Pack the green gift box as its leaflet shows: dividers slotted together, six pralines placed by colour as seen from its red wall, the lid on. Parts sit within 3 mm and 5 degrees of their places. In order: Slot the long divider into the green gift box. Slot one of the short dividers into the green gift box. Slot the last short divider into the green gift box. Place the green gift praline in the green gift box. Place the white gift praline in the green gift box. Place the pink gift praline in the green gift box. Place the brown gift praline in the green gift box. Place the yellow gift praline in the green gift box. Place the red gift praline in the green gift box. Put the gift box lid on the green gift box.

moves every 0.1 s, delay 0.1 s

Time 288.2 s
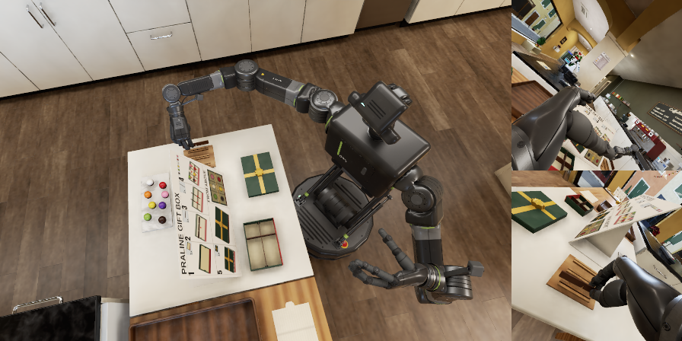C565 R422758406502599490519490402000t515541624i524553626m507554625r491540558l479540553e484718461 L563679283432495573570525567096t515512623i521394624m504394625r487393622l472396602e637764266

hold
hold
R503484500500501505500r500502499l500501499
R505469499501501511500e512489518
R509453498502502518500
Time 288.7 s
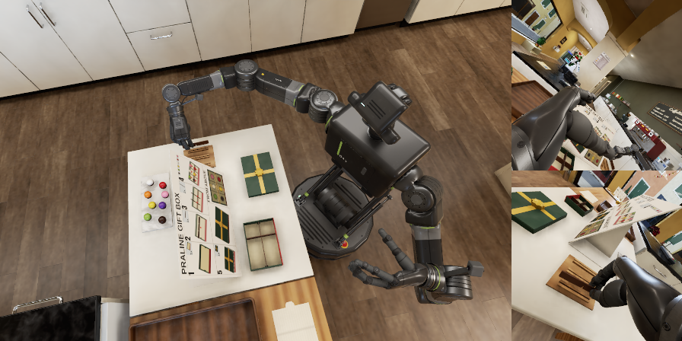C565 R422757406500599490519490402000t515541624i524553626m507554625r490541557l479541551e485718461 L563679283432495573570525567096t515512623i521394624m504394625r487393622l472396602e637764266

R513447496502502520500
R517441492501502521500
R521439488500502520500
R525442483499502517500
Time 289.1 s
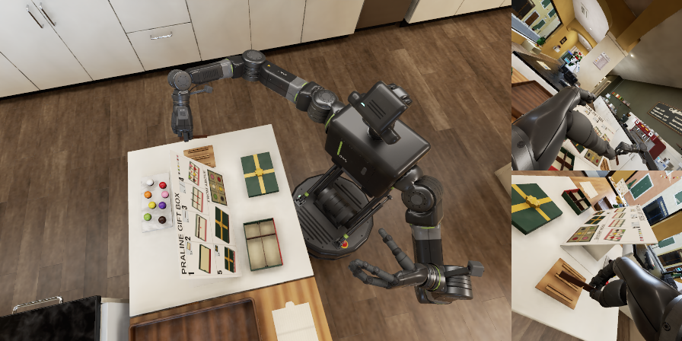C565 R425738405476597492518496402000t515541624i524553626m507554625r490542556l478542551e491714470 L563679284432495573570525567096t515512623i521394624m504394625r487393622l472396602e637764266

R530448477498501514500
R535459470497501510500
R540470463495500506500
R542485458494500502500
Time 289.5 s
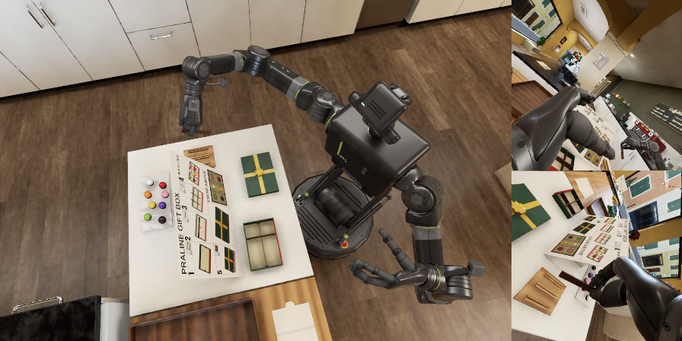C565 R435718397457590491517498401000t515541624i524553626m507554625r490542556l478542551e494712474 L563679283432495573570525567096t515512623i521394624m504394625r487393622l472396602e637764266

R542498455494499499500
R540508452493499497500e495498495
R536513451493498497500e493498493
R533517449493498496500e490498489
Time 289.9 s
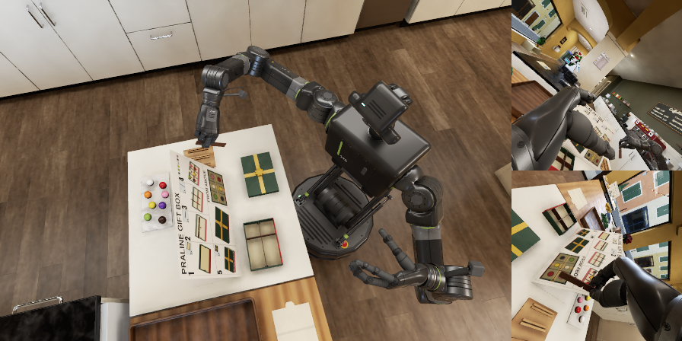C565 R451716380456588484517490402000t515541624i524553626m507554625r490542556l478542551e493712472 L563679283432495573570525567096t515512623i521394624m504394625r487393622l472396602e637764266

R532520449493498496500e487497484
R530521449493498496500
R528521448493498496500
R527522448494499496500
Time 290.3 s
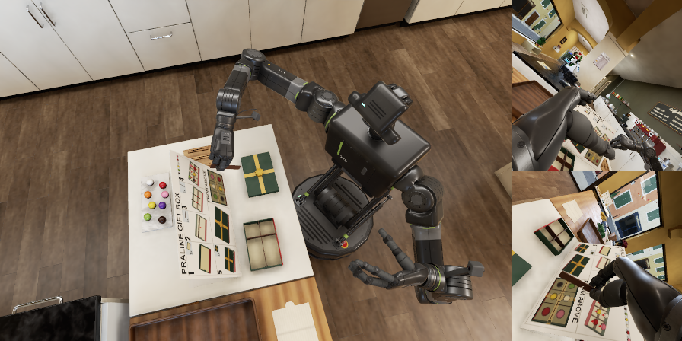C565 R463723361461589475518481404000t515541624i524553626m507554625r490542556l478542551e488710467 L563679283432495573570525567096t515512623i521394624m504394625r487393622l472396602e637764266

R526523448494499496500
R526524448495499495500
R525525447497498493500e480502457
R524525448499499492500e481502452
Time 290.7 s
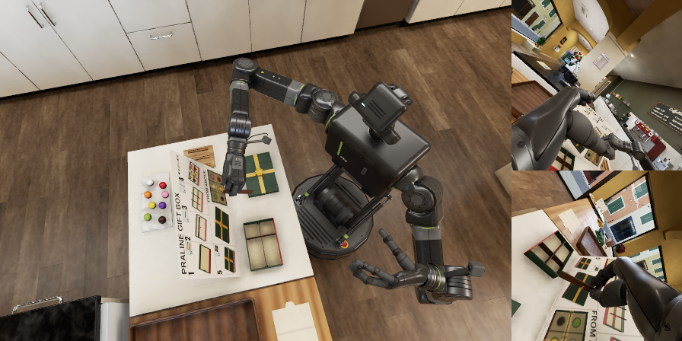C565 R474732340467589468518473405000t515541624i524553626m507554625r490542556l478542551e481711454 L563679283432495573570525567096t515512623i521394624m504394625r487393622l472396602e637764266

R523526447502499491500e483501444
R522526446505500490500
R521525446507500490500
R521529446510500489500
